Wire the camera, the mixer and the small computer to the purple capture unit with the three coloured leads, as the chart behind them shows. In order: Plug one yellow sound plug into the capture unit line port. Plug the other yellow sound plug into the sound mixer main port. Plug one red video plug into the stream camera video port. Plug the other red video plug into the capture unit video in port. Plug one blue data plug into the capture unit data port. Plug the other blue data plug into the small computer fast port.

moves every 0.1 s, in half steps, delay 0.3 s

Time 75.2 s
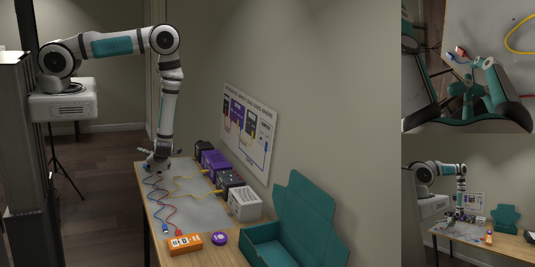C522 R458673567481573566461556427093t500376624i517494647m488483593r489515646l388464630e471526526

R483516558
R484516553
R485516540
R491516525
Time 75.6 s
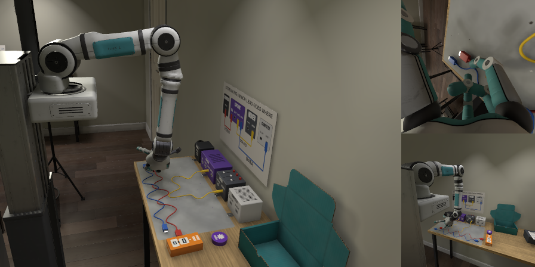C522 R455677577480573565461555426093t500376624i517494647m488483593r489515646l388464630e469529537

R496516510
R499516501
R499514499
R499508499r501500500
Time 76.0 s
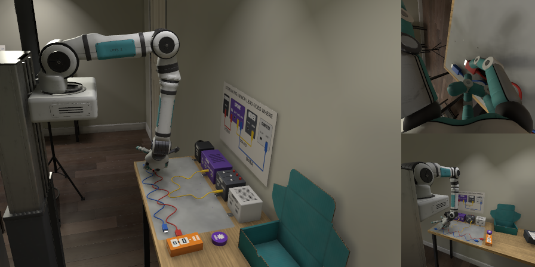C522 R453681584480573565461555426093t500376624i517494647m488483593r489515646l388464630e468533543

Rr502500500
Ri502503501r504502501
Ri503504501r505503501
Ri493506500r508496500
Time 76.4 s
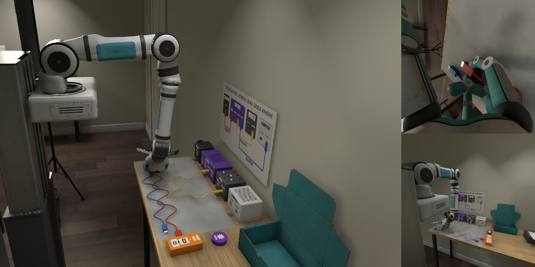C522 R453682584480573565461555426092t500376624i517493647m488483593r488514647l388464630e468535544

Ri485507491r511488491
hold
Ri487507490r511489490
Rr512491492
Ri489508492
hold
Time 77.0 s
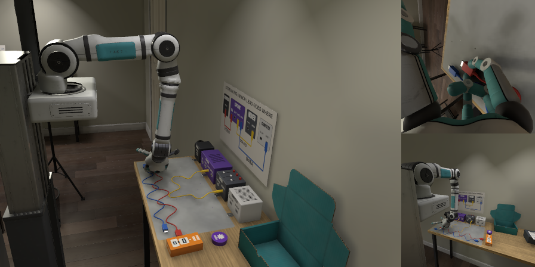C522 R453683584480573565461555426091t500376624i514493646m488483593r489511646l388464630e468535544

hold
hold
hold
R500480497
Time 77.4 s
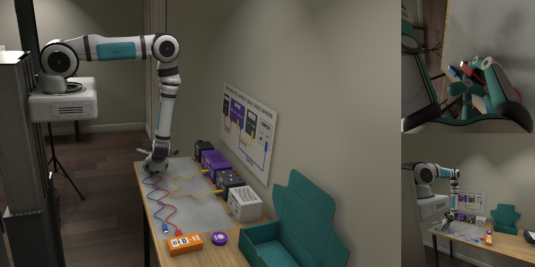C522 R453683584480573565461555426091t500376624i515493646m488483593r489511646l388464630e468535544

R500464497
R500462497
R497472497
R499484499
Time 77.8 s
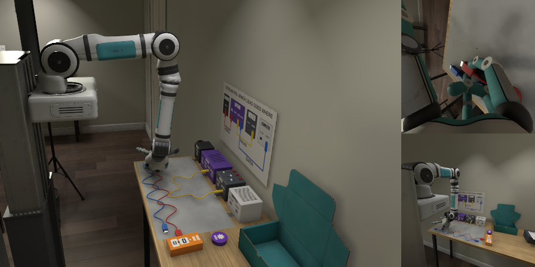C522 R453679584480573565461555426091t500376624i515493646m488483593r489512646l388464630e468531544

hold
hold
hold
Ri488506494r510489493
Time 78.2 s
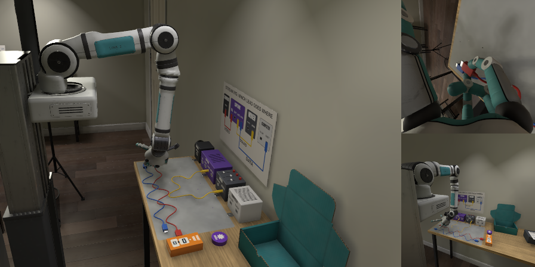C522 R453675584480573565461555426091t500376624i515493646m488483593r489512646l388464630e467528543

Ri487507493r511488491
hold
Ri486508492
Rr512490492
hold
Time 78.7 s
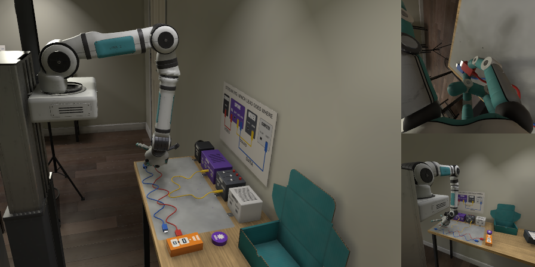C522 R453675584480573565461555426091t500376624i515492646m488483593r489510646l388464630e467528543

Rr512491492
hold
hold
R506498503500508500500
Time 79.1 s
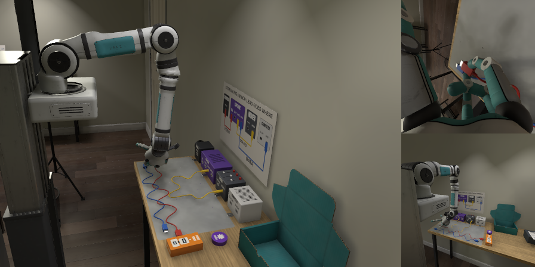C522 R453675584480573565461555426091t500376624i514492646m488483593r488510646l388464630e467528543

R513496509500520500500
R519496517500528500500
R521496522500534500500
R522496523500536500500
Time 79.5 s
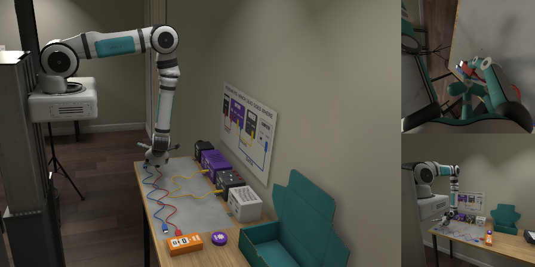C522 R455675585485573566455555429091t500376624i514492646m488483593r489511646l388464630e467527544

R524496521501536499500
R527496521501536499500
R524498521500536500500
R524496521500536500500
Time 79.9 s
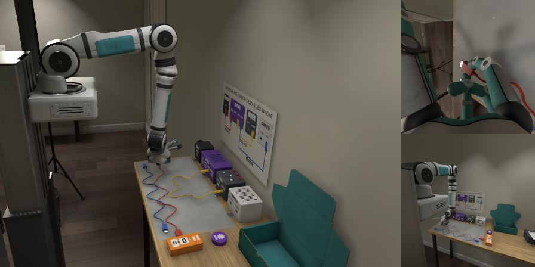C522 R461675590502573568438555443091t500376624i514492646m488483593r489511646l388464630e465527550

R524496521500536500500
R525496523501536499500
R525496523501536499500
R524498521500538500500
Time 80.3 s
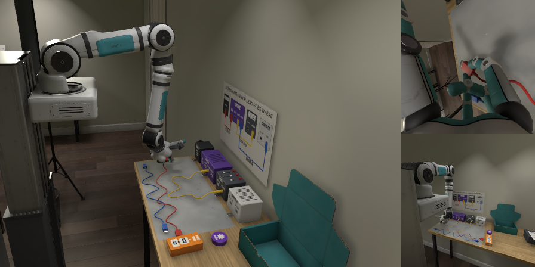C522 R467674595520574565425554462091t500376624i514492646m488483593r489511646l388464630e461527558

R524496524500538500500
R524496524499536499500
R525496523499536499500
R525496523500536500500
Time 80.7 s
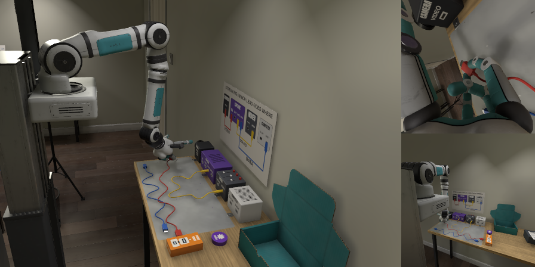C522 R474674601537573557417554485091t500376624i515492646m488483593r489511646l388464630e454527567

R525496523500536500500
R525496523500536500500
R525496526499536499500
R525496526499536499500
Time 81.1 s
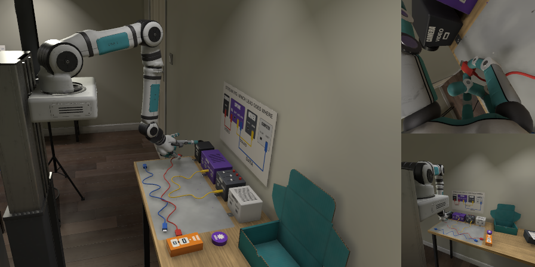C522 R481674606553573543416554511091t500376624i515492646m488483593r489511646l388464630e447526576

R524498521500534500500
R525500520500528500500
R525502517500520500500
R522502512500512500500
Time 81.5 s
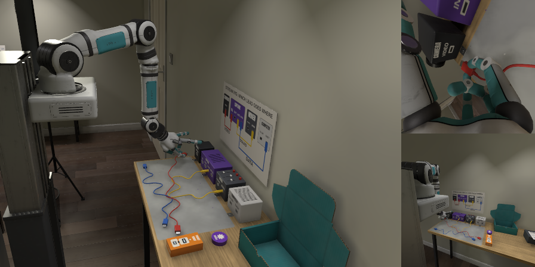C522 R487674611561574530421554530091t500376624i515492646m488483593r489511646l388464630e440526582

R519502506
R511502502
R507500501
R504500498
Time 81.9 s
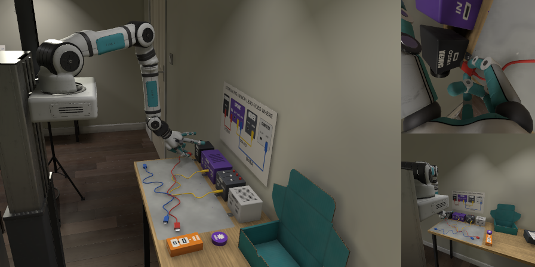C522 R492675614563574523424553538091t500376624i514492646m488483593r489511646l388464630e439528583

R503500497
hold
hold
hold
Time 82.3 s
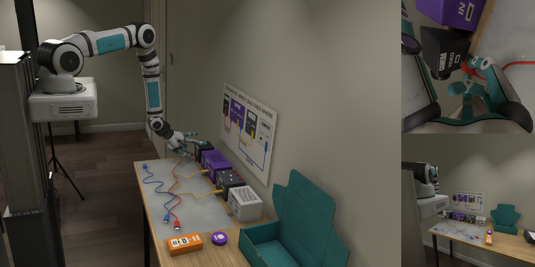C522 R493675614563574523424553537091t500376624i514492646m488483593r489511646l388464630e440529583

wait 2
R509498502500504503500
R516498506500504506500
R516496506500502506500
R511496502
R506498503
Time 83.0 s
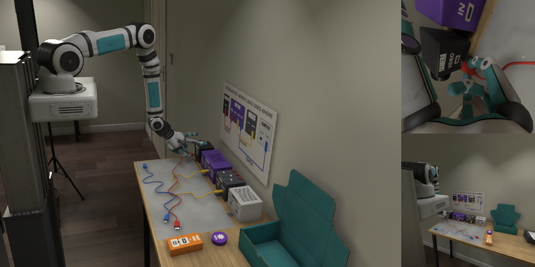C522 R495675615563575522424552539091t500376624i514492646m488483593r489511646l388464630e441529583

R501500501
R501498499
R503494497
R504494498
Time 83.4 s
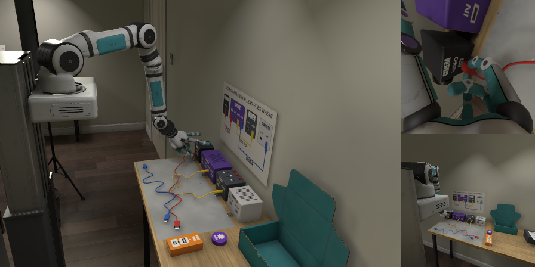C522 R497675616561576522423551539091t500376624i515492646m488483593r489511646l388464630e441529582

R507496501
R509498505
R509496505
hold
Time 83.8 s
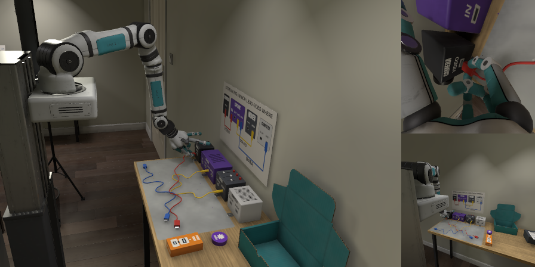C522 R497675615561576522423551539091t500376624i515492646m488483593r490512646l388464630e442529582

hold
R506498503
hold
hold
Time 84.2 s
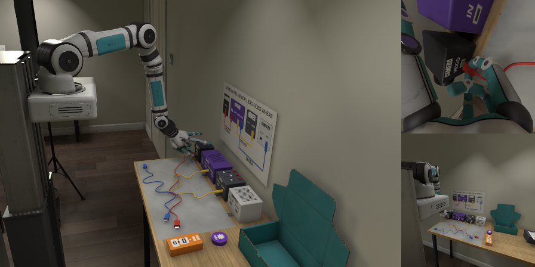C522 R498675616561576521423551539091t500376624i516493647m488483593r491512646l388464630e442529582

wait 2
R510494504
R512494505
R512494505
R509496502
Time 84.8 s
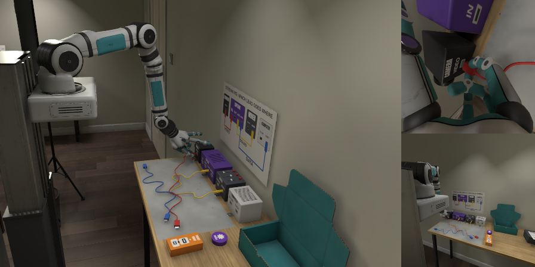C522 R498675616561576521423551539091t500376624i516493647m488483593r491512646l388464630e442529582

R509492502
hold
R507500504
R507504504
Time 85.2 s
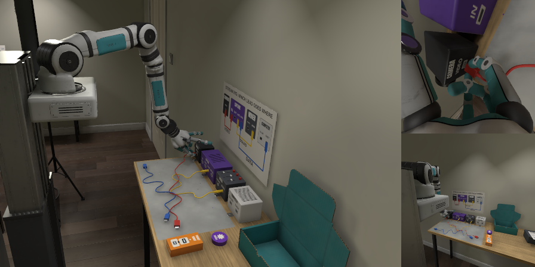C522 R499674616561576521423551539091t500376624i516493647m488483593r492513646l388464630e442529581

R507498504
R509490502
R509494502
R507504504
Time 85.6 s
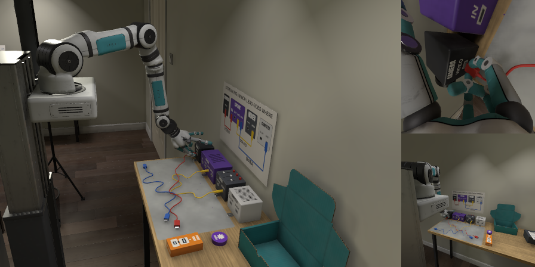C522 R499675616561576521423551539090t500376624i516493647m488483593r492513646l388464630e442529581

R507500504
R509490502
R510494504
R507504504
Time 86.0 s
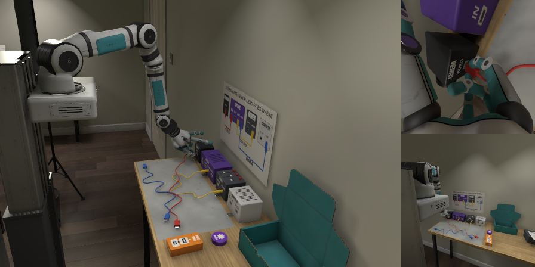C522 R499675617561576521423551539090t500376624i517493647m488483593r492513646l388464630e442529581

R506500503
R504492501
R504492501
R503498500
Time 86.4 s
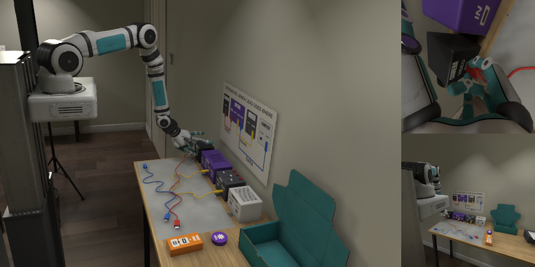C522 R500675617561576521423551539090t500376624i516492647m488483593r491511646l388464630e442529581

hold
R501498501
hold
hold
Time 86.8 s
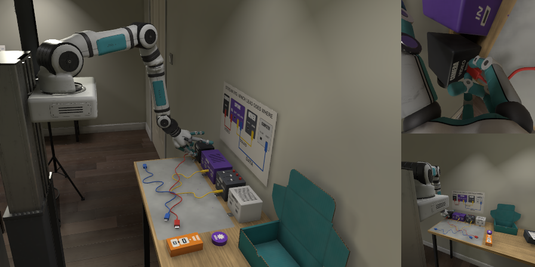C522 R501674617561576522423551539090t500376624i516493647m488483593r491512646l388464630e443529581

Ri503499500r498503499
Ri504499500r495506500
Ri505498500r495506500
Rr495507500
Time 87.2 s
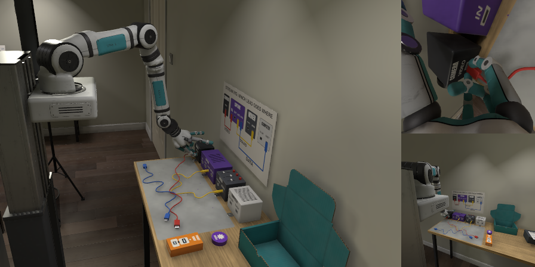C522 R501674617561576522423551539090t500376624i517492647m488483593r491512645l388464630e442529581

Ri500500499r498504500
Ri496502499r499501500
Ri492504499r500499501
Ri492504500
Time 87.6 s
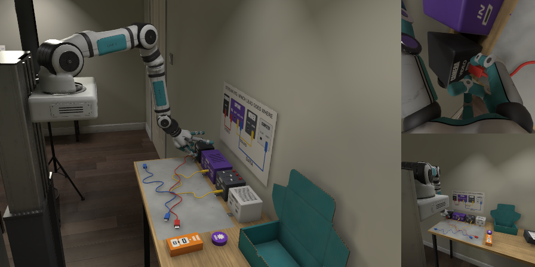C522 R501674618561576522423551539096t500376624i522490647m488483593r486519645l388464630e442529581

Ri492504500
Ri491504498
Ri491504496
Ri495503497
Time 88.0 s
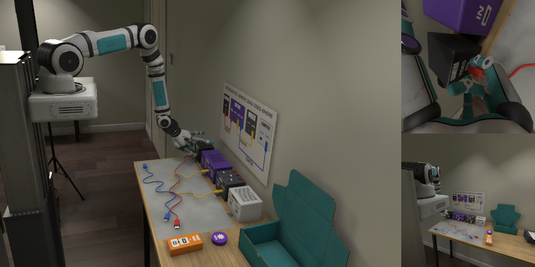C522 R501674617561576522423551539096t500376624i519492649m488483593r486518646l388464630e443529581

Ri501501498
R490500496500500497500i505499499
R480502493i507497500
R475504489500500494500i505498499
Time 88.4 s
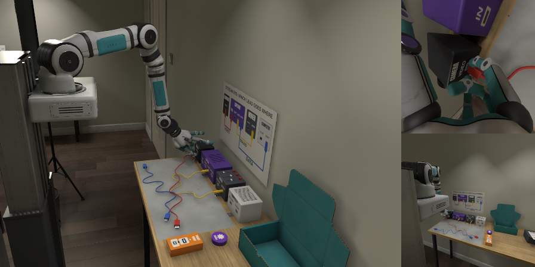C522 R501674617561576522423551539096t500376624i518493649m488483593r486518646l388464630e443529581

R475502489500500494500i500499499
R478502488498500496500i496501499
R484500491i495502500
R491500495i493503500
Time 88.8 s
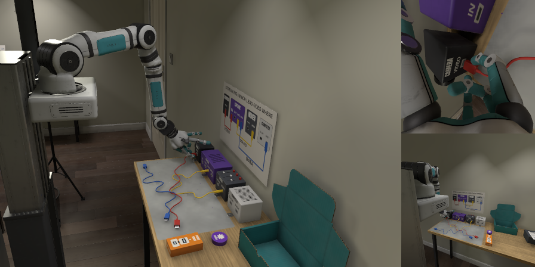C522 R496675616564574521425554539096t500376624i524490648m488483593r486518646l388464630e440530583

Ri496501500
Ri497501499
hold
Ri501501498r505494500
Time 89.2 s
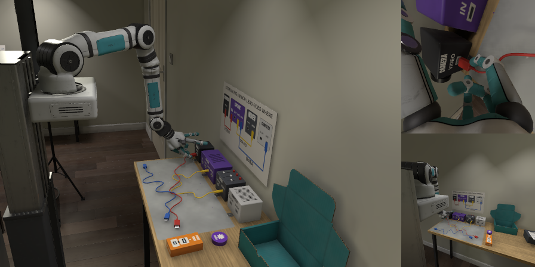C522 R494676615565573521426555538096t500376624i519492648m488483593r486518646l388464630e440530584

Ri502501499r509489494
Ri502501499r510487491
Ri493503500r510487491
Ri486505493r509488489
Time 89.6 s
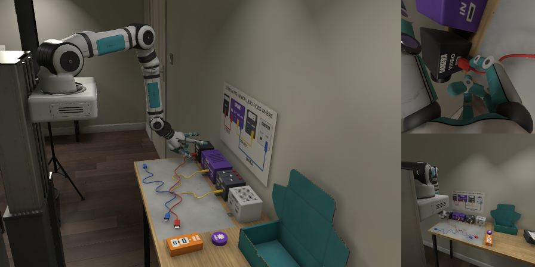C522 R494676615565573521426555538092t500376624i519493647m488483593r490513645l388464630e440530584

Ri484505491r509489489
R500498497501500499500i484506491r509489489
hold
hold
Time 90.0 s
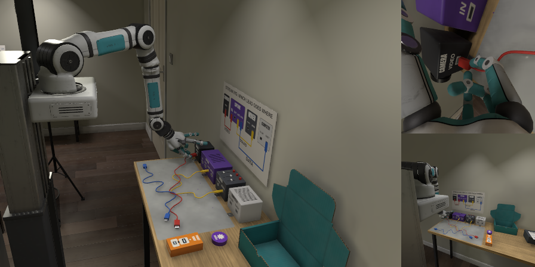C522 R494676615565574521426555538084t500376624i518493647m488483593r496504638l388464630e439530584

hold
R509496502i485508491r509491490
R514494505
R519494509
R523496510
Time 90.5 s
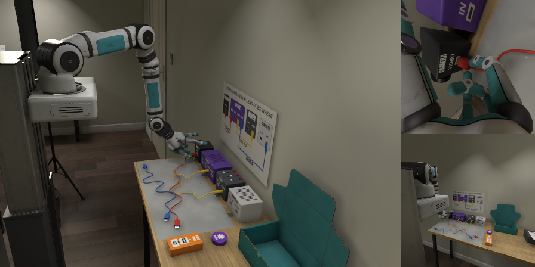C522 R494676615565573521426555538084t500376624i518492647m488483593r496503638l388464630e440530584

R522490512
R523486513
R523490510
R526496507
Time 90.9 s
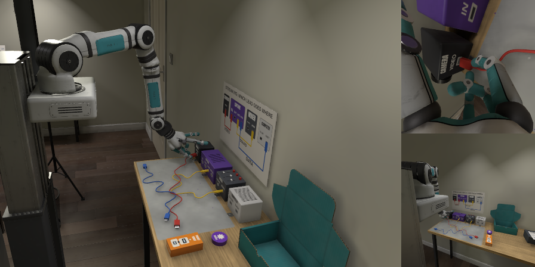C522 R495676615564574520425555538085t500376624i522495648m488483593r500507638l388464630e440530583

R525496509
R522492512
hold
R516494512
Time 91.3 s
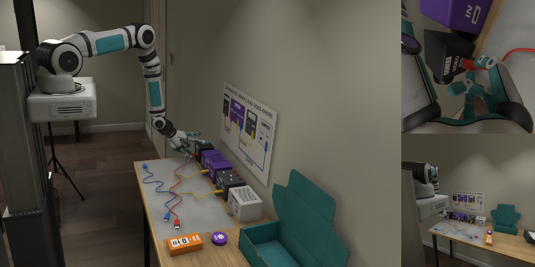C522 R497675615564574519425554538085t500376624i526498648m488483593r500507638l388464630e441530583

R503500508
R495502506
R487502502
R484502499
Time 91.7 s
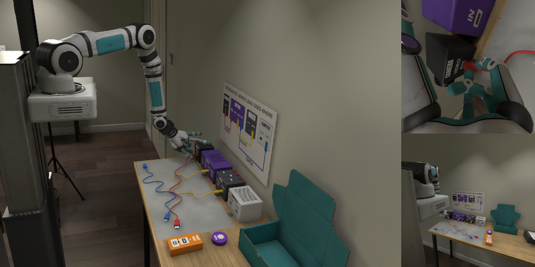C522 R498675615564574519426555539085t500376624i525502647m488483593r505495629l388464630e441530583

R490500499
hold
hold
hold
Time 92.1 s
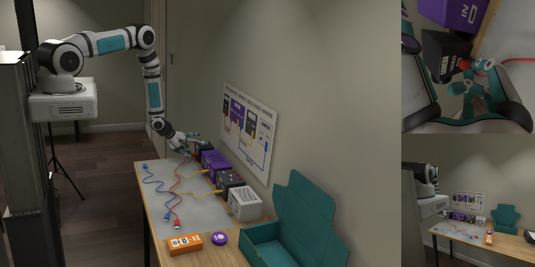C522 R495676615565573520426555539086t500376624i511501642m488483593r505494628l388464630e440531584

hold
hold
Ri509497502r500501504
Ri508498501r492512512
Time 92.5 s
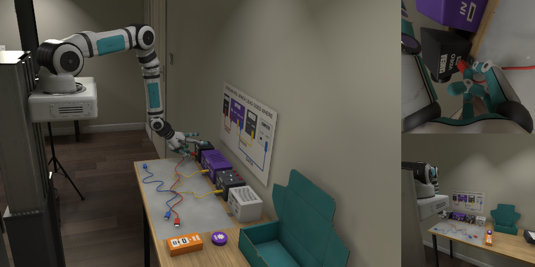C522 R495676615565573521426555539086t500376624i509501641m488483593r505493627l388464630e440531584

Ri508497500
Ri507497500r491512511
Ri507496500r490513510
Ri507496499r490514509
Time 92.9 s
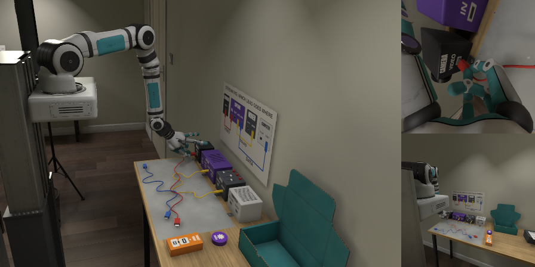C522 R495676615565573521426555539081t500376624i516499642m488483593r500501636l388464630e440531584

Ri508496500
Ri502498501r497504502
Ri494500502
Ri492501501r501498500
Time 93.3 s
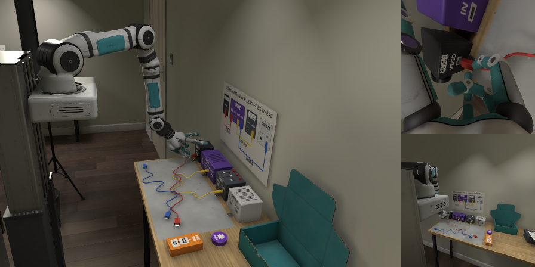C522 R495676615565573521426555539092t500376624i523496641m488483593r490514646l388464630e440531584

Ri492501501
Ri494501502
R498498496500498500500i497500502
R495496490500492500500i500499503
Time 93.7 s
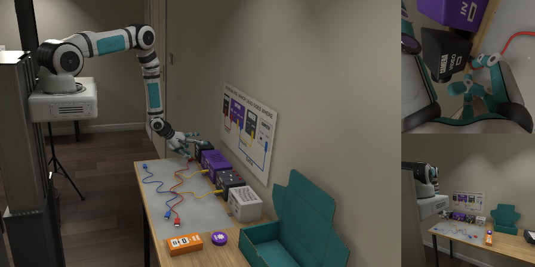C522 R495676615565573521426555539093t500376624i520495643m488483593r489516647l388464630e440531584

R493496483500486500500
R493494478500478500500i500500501
R490494475500472500500
R489494471500470500500
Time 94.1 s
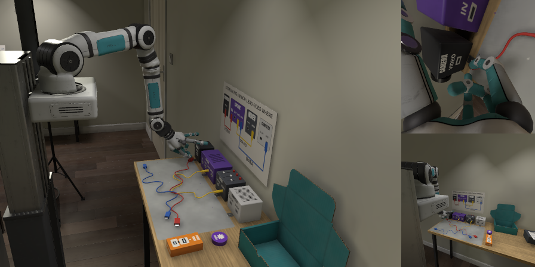C522 R494676614564573523424555535093t500376624i517494646m488483593r489515647l388464630e441530582

R487494470500468500500
R487494470500466500500
R488494468501466501500
R488492468501466501500
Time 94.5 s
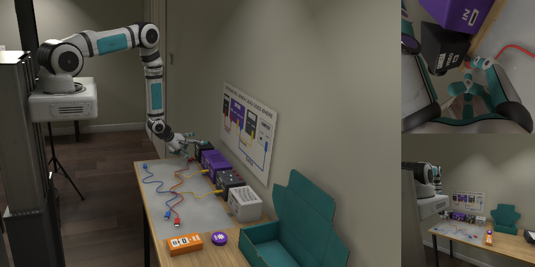C522 R492675609558573536419555519093t500376624i517495647m488483593r489515647l388464630e447527576

R488492468500466500500
R489494471501468499500
R490496475503474500500
R492496482501482501500
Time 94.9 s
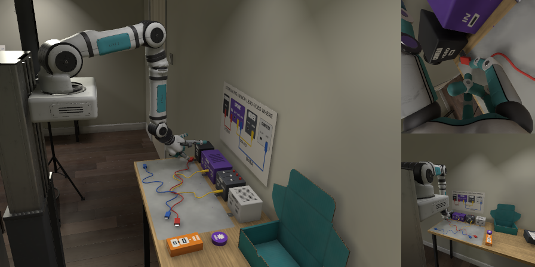C522 R489674603547573549417555497093t500376624i517495647m488483593r489515647l388464630e455526566

R495496488500486500500
R497498492500490500500
R497498492500494500500
hold
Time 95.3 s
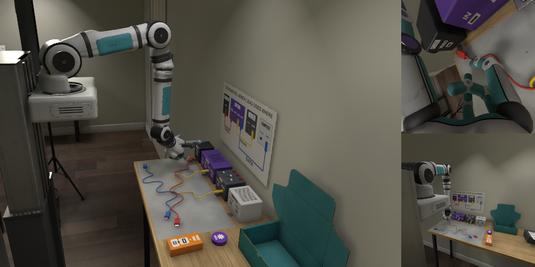C522 R487673599538573557419555483093t500376624i517495647m488483593r489515647l388464630e459525560

R498496496500498500500
hold
hold
hold
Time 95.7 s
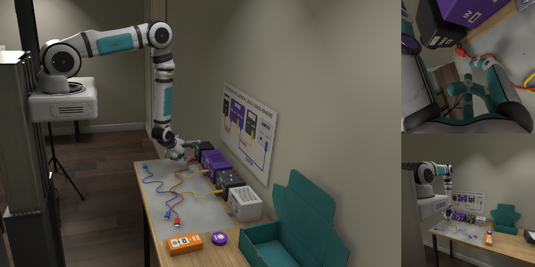C522 R486673598535573558420556479093t500376624i517495647m488483593r489515647l388464630e460525559

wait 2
R508504512
R516510528
R523516543501502501500
R529518551
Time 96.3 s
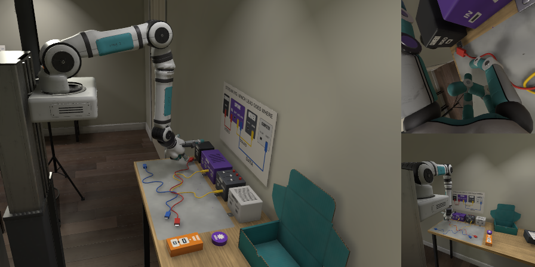C522 R487673599535573559420555479093t500376624i517495647m488483593r489515647l388464630e460526559

R529516548500502500500
R523516537500502500500
R514516523
R505518510
